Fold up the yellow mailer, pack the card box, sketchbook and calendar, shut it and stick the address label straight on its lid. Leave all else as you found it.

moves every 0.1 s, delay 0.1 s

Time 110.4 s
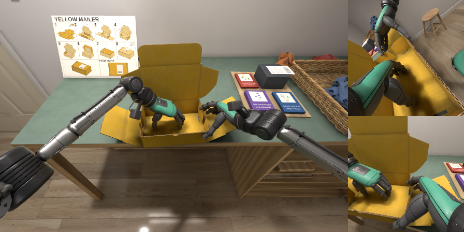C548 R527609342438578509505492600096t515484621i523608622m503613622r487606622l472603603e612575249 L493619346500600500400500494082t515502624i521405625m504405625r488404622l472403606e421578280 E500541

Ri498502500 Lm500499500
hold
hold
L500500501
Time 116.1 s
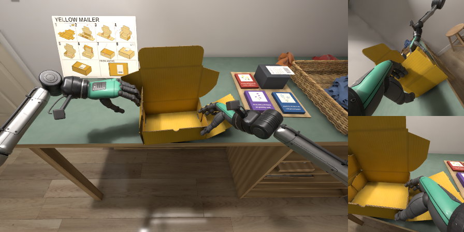C547 R527611344438578509506493600084t516500626i523595627m503603625r487600622l472599605e610577250 L461594349543587522412546491055t515489625i521419625m504418626r488417622l472415610e399580261 E500541

Rt499498500i498503499 L518505502499500512500m500499500
R500503500i498504499 L516509501499500513500i500497500m500499499
Rt500493499i498506499m502502501r500506500l499509496 L514513501499500514500m500500499
Rt500498499i498503499m502497501r500499500l499503499 L512516501499500515500m500501500
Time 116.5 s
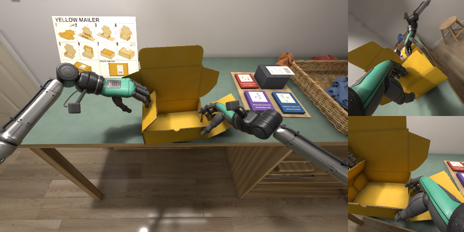C547 R527612345438578509506493600087t515497626i523596627m502602625r487595622l473592608e610577250 L468596350528594520405530491055t515489625i520420625m504417626r488417622l472415610e401577266 E500541

Rt501494499i498506499m502502501r500508500l499510495 L510516502499500515500i501498500m500501500
Rt501494498i498506498 L509515503499500513500
Rt500494498i497506498m503502500r500508500 L506516503499500511500i501498501
Rt500496499i496507498 L503512502499500507500i501499501
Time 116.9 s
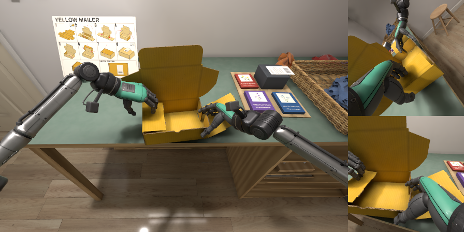C547 R527612345438578509506493600096t515491624i523600626m502606625r487603622l472600605e610577250 L472602351508598518401510490056t515488625i521418625m504418625r488417622l472415610e404575271 E500541

Rt500499500i496507498m504499501
L499501501
Ri495504498m504495502 Li501501500
R500500500500500500500 L500500500i500502500
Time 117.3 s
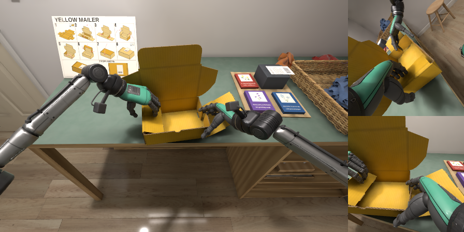C547 R527612344438578509506493600096t515488623i523605624m502610625r487606622l472602604e610577250 L472605351502598518401504490057t515488625i521416626m504418625r488417622l472415610e405575273 E500541

Ri494503498m505493501 L500502500500500501500
R499501500i494504498 L499505501500500503500i500503500
R498501500499500501500m506493501 L499506501500500504500
Ri493505497m506492501
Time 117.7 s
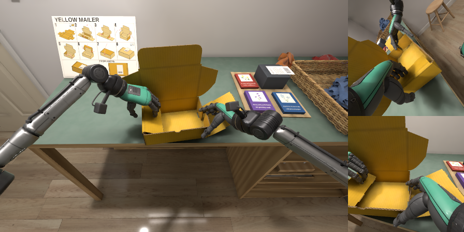C547 R527612345438578509506493600096t515488623i523604625m502608625r487606622l472602604e610577250 L472606351500598518401502490056t515488625i522417626m504418625r488417622l472415610e405575273 E500541

L499503500
R499501500499499500500m506491501
Ri492505497m507491501 Li499502499
Ri492506497m507490501
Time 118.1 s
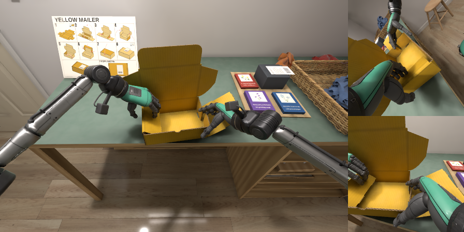C547 R527612345438578509506493600096t515488623i523604625m502608625r487606622l472602604e610577250 L472607351498598518400500490055t515488625i522418626m504418625r488417622l472415610e406575273 E500541

L499502501t500497500i499501500m500503500r500503500l500502500
Ri491507497m508489502 L499504502500499500500t500495500i500500501m500505500r500505500l500504500
L500506503500498500500m500505500r500505500
Rm508488502 L500507503501497500500t500496500m500499500r500505500l500503500
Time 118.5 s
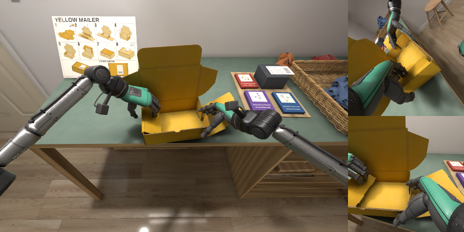C547 R527612345438578509506493600096t515488623i523604625m502608625r487606622l472602603e610577250 L472608352498598518401500490052t515486625i521418625m504420625r488420622l472418610e406575273 E500541

Ri491507496m508487501 L500507504501497500500t500496500m500498500r500505500l500503500
Ri490507496m509486502 L500507504501498501500t500496500r500505500l500503500
Ri490506497 L500507503501498501500t500496500i500500499r500505500l500503500
Ri490505498m509485502 L498507502t500496500r500506500l501503500
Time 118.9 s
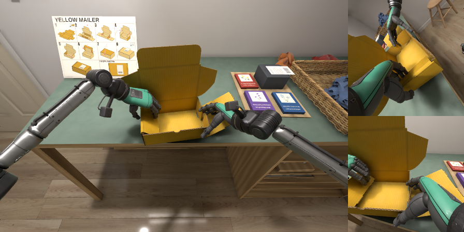C547 R527612345438578509506493600096t515488623i522603625m502609625r487606622l472602603e610577250 L472610353498598518401500486048t515482625i521418626m504420625r488425622l472421610e406576273 E500541

Rm509484502 L497506501501499500500t499496500r500501500l501503500
Ri489507496 L496506500502500500500t499496500i500499500l500504500
Rm509483501 L496507499t500496500
Ri489508495m510483501 L496507499501500500500t500496500l500503500
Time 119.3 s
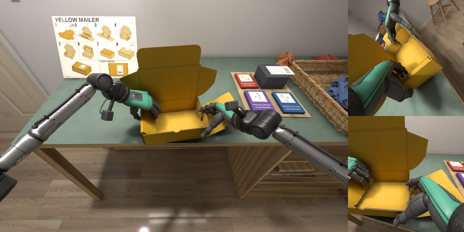C547 R527612345438578509506493600096t515488623i522603625m502608625r487606622l472602603e610577250 L471613353497598521401500485043t515477625i521418625m504420625r488428622l473425610e406577271 E500541

Ri489507496m510482501 L496507499501500501500t500496500l500504500
Ri488506497 L497505499501500501500t500496500r500501500l500504500
Ri488505497m510481501 L497504500t500496500l500505500
Ri488503497 L497503500501499500500t500496500r500501500l500505500
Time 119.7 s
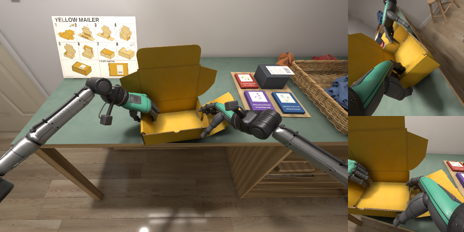C547 R527612345439578509506493600096t515488623i522602625m502608625r487606622l472602603e610577250 L470615353496597523401500485039t515472625i521417625m504420625r487427622l472430610e405577270 E500541

Ri488504497m510481501 L497503500t500496500l500506500
Ri488503498 L497503500501500500500t500496500r500501500l500501500
Ri487502498m511481501 L497503500t500496500
Rt500501500i487501498 L496503500501500501500t500496500
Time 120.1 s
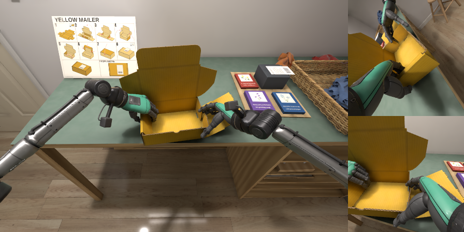C547 R527612345439578509506493600096t515488623i522600625m503607625r487606622l472602603e610577250 L469616353497597524401500485034t515467625i521417625m504420625r487426622l472434610e404578269 E500541

Ri487500499m511481502 L497503499t500496500
Ri487500499 L498503499t500496500
Ri487500499 L498502500t500496500
R500503499 Lt500495498i500504500m500502500r500498500l501490499
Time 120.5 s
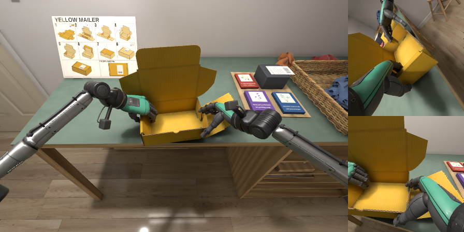C547 R527612345439578509506493600096t515489623i522598626m503605625r487606622l472602603e610577250 L469616353496597526401500485030t515463625i521417625m504420625r487426622l472432610e403578268 E500541

Ri486502498m511483501 L498502500t501483493i500510500m500505499
Ri486503497m512483501 Lt503473486i500516498m500508498
Ri486504496 Lt504474486i499515498m500508498r501505499l500497500
Ri485505496m512484501 Lt504476488i499514498m500508499l500502500
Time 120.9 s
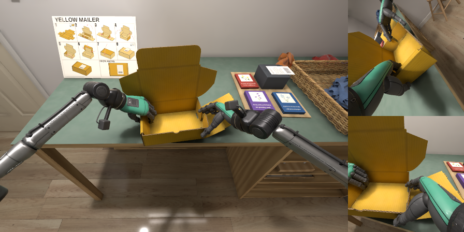C547 R527612345439578510506493600096t515489623i522598627m503604626r487606622l472602603e610577250 L468617353495597525401499485017t515456622i521424625m504424624r487424622l473423609e403578268 E500541

Ri485507495m512485500 Lt503481491m500507499
Ri485509495m513486501 Li500512498r500504499
Ri484510494 Lt504478489i500513497l500502500
Rt500501500i484511494m513486501 Lm500506499
Ri483512493m514486501 L502499501l500502500
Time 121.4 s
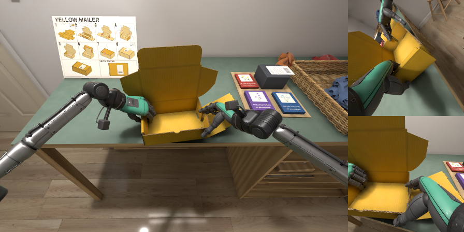C547 R527612345439579510506493600096t515489623i522598627m503604626r487606622l472602603e610577250 L467617353496597525401499485011t515453622i521427625m504427624r488427621l473426609e403578268 E500541

Ri483513492m514487500 L502499501501500499500
Rt500499500i483514491 L502499501501500498500
Ri482515491 Lm501507498
Ri482515491 L501499501500500498500
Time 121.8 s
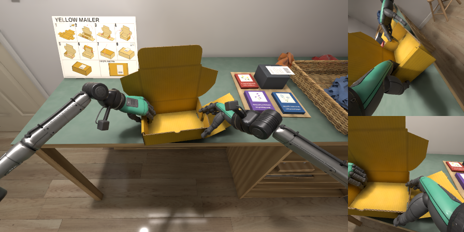C547 R527612345439579510506493600096t515489623i522600626m503606625r487606622l472602603e610577250 L467617353497597526401501485011t515453622i521427625m504427625r488427621l473427609e403578267 E500541

Rm515484501 L501498500500500497500
Ri482514490 L500497500501500496500
L500497501501500496500t503479490i499513497m500507498
Ri482514491m515481502 L500498501500500496500
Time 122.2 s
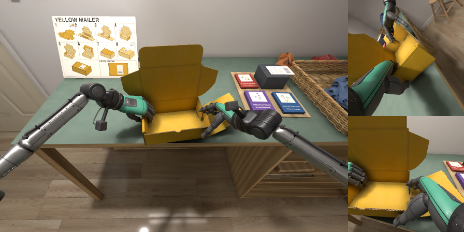C547 R527612345439579509506493600096t515488623i521603625m503608624r487606622l472602603e610577250 L467616353501596527401505485009t516451621i521427625m505427625r488427621l473427609e402578266 E500541

Rm515480502 L501498500500500496500i499512497m500507498r500503500l499502500
Ri482514490 L501498501501500496500i499513497m500508498
Rm515478502 L500497501501499496500r500504500l500502500
Ri482511492m515477502 L500497501501499495500t503481491m500507498
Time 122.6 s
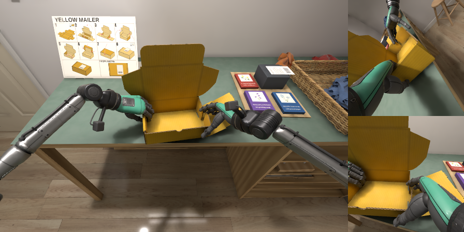C547 R527612345439579510507493600096t515488623i521604624m502610624r487606622l472602603e610577250 L467616353506596527402510485005t515450621i521430624m504430624r488429621l472427609e402579265 E500541

Rm515476502 L500497500501500495500i500511497r500504499l501502500
Rm514475502 L500497500501500495500
Ri483508494m514474502 L500496500501500495500t504479489m500505498r500504499
Ri483506495m514473501 L500497500501500495500
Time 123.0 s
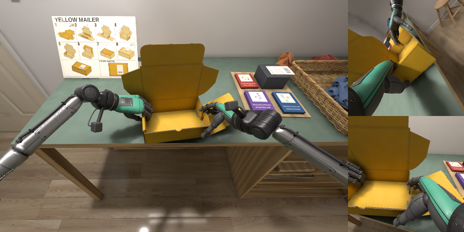C548 R527612345439579510507493600096t515488623i521604624m503610624r487606622l472602603e610577250 L467615352510595528402515484006t515452622i521432624m504431624r488430621l473428609e401579263 E500541

Ri483504496m514472501
Ri484503497m513472501 Lt504477488i500508498m500503499l500501500
Ri484502497m513472501
Ri484501498m513472501
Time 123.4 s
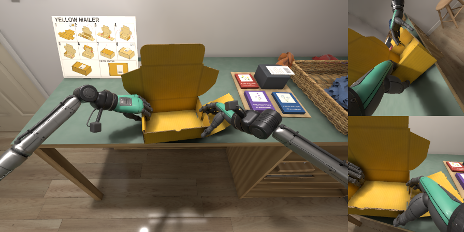C548 R527612345439579510507493600096t515488623i521601625m503607625r487606622l472602603e610577250 L467614352512595528403517484006t515452623i521432624m504431624r487430621l473427609e401579263 E500541

Ri485501497
Ri485501498 L501499500501501499500t503482492i500505499m500502499
L502499499505501505500t502488495i500502500m500501500r500502499l499501500
Rm513476499 L503500498509500510500t502492497i499500500m500499500
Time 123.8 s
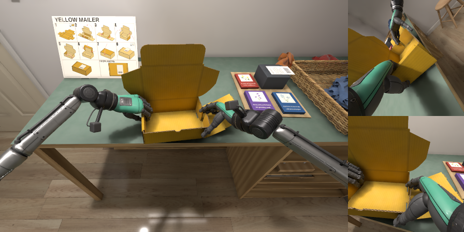C547 R527611345439579510507492599096t515488623i521598626m503604626r487606622l472602603e610577250 L467614352511595528403516485006t516452623i521432624m504431624r487430621l473427609e401579263 E500541

L504501497510500512500t501494498i500499500r500501500
Ri485505496 L504502497510500514500t500496498i500499500
L504502498510499514500t500497498i500499500m500499500l500501500
Ri485507495m513478499 L503502498510500513500t500494497
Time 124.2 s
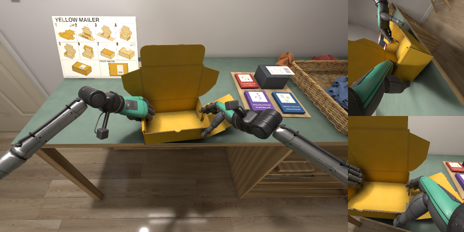C547 R527611345439579510507492599096t515488623i521597627m503603626r487606622l472602603e610577250 L467614352491590542401497485009t516453623i521430624m504430624r487431621l472428609e399578263 E500541

L502502498512501510500t500494498
Rt500501500m514479499 L501502498513502508500
L501502497513502506500t500495499
Ri485506496 L501502497513502506500
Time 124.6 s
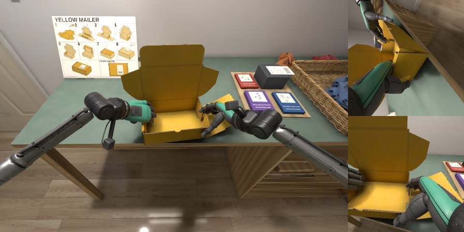C547 R527612345439579510507492599096t515489623i521597626m503604625r487606622l472602603e610577250 L467615352480579558402486485010t516454623i521428624m504429624r487431621l473429609e398579261 E500541

Ri485505497m514479500 L500502497513503506500t499495498
Ri485505497 L500502498512503505500t498495498
Ri485504497m514480500 L500504499508501503500
L500505499t497496498i500501500
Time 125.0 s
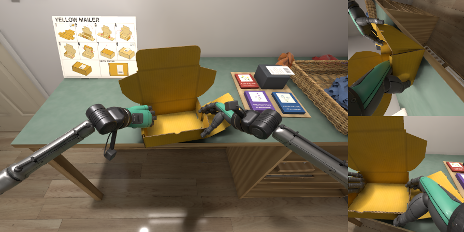C547 R527611345439578510506492600096t515489623i521596626m503604625r487606622l472602603e610577250 L467615352476567570403481485011t517454624i521428625m504429624r487431621l473429609e397580256 E500541

Rm514481500 L500507499t497495498
Ri485504497 L499509500
Ri485503497 L498510500501501501500
Rm514482500 L498511500
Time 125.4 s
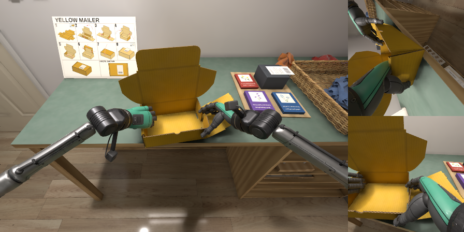C547 R527611345439578510506492600095t515489623i521596626m503603625r487606622l472602603e610577250 L467615352476567570403482484012t516455624i521428625m504429624r487431621l473429609e397580256 E500541

Lt499494498
Rm514483500 Lt500494498
Ri486503497m515484500
Ri486503498m515485501
hold
Ri486502498 L497511501
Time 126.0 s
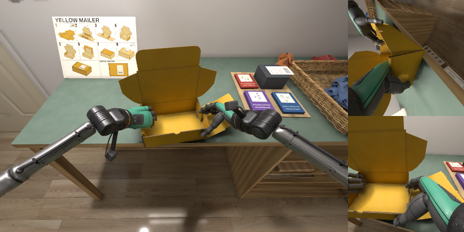C547 R527611345439578510506492600095t515489623i521595626m503603625r487606622l472602603e610577250 L467616352476568570403482484012t515455624i521428625m504429624r487431621l473429609e397580256 E500541

Rm515486501 L497513501
Ri486502497m515487501 L496514500
Rt500501500i486503497 L496516500
Rt500503500m516488500
Rt500505501
Rt500501501m516489501
Rt500498501
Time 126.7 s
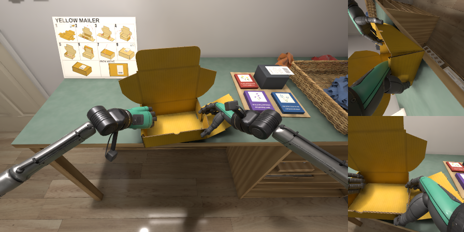C547 R527611345439578510506492600092t515491623i521594627m503603626r487606622l472602603e610577251 L467616352476568569403482484012t515456624i521428625m504429624r487431621l473429609e397580257 E500541

Rm516490501
hold
Rt500501500i486502498m516490500 L495516501
Rm516491500 L495517501
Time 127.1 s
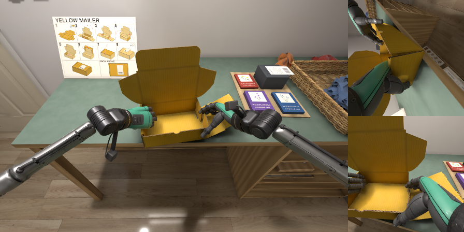C547 R527611345439578510506493600095t515489623i521595626m503603626r487606622l472602603e610577251 L467616352476568569403482484013t515456624i521428625m504429624r487431621l473429609e397580257 E500541

L495518501
Rm516492500 L494518501
hold
Rm517493500
Ri486503497 L495518502
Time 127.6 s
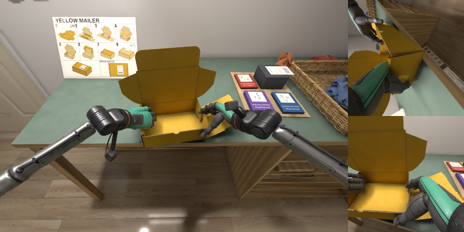C547 R527611345438578509506493600094t515489623i520594627m503603626r487606622l472602603e610577251 L467616352476569569403482484013t514456624i521428625m504429624r487431621l473429609e396580257 E500541

Rm517494500
hold
Rm517494500 L494519501
Rm517495500
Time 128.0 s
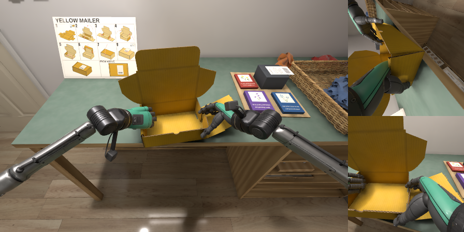C547 R527611345438578509506493600095t515489623i521595626m503603625r487606622l472602603e610577251 L467616352476569569403482484013t514456624i521428625m504429624r487431621l473429609e397580257 E500541

L494520501
Ri486502498m517495500 L494521502
Rm517495500
Ri486501498m517496500 L493521501
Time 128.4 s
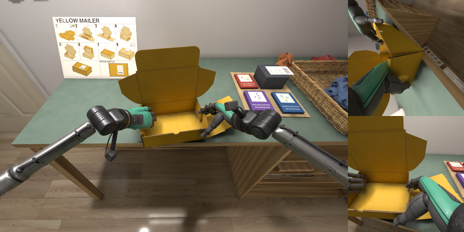C547 R526611345438578509506493600095t515489623i521595626m503604625r487606622l472602603e610577251 L467616352476569568403482484013t514456624i521428625m504429624r487431621l473429609e397580257 E500541

hold
hold
L493522502
L493523502
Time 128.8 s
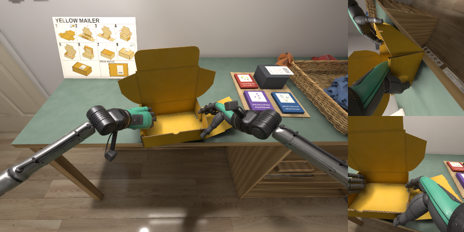C547 R526611345438578509506493600095t515489623i521595627m504605625r487606622l472602603e609577251 L466616352476569568403482484013t514456624i521428625m504429624r487431621l473429609e396580257 E500541

hold
L492524502
Rm516496500
hold
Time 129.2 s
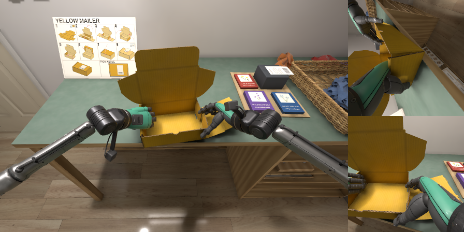C547 R526611345438578509506493600095t515489623i521594627m505605625r487606622l472602603e609577251 L466617352476570568403482484013t514457624i521428625m504429624r487431621l473429609e396580257 E500541

hold
hold
hold
L493524502
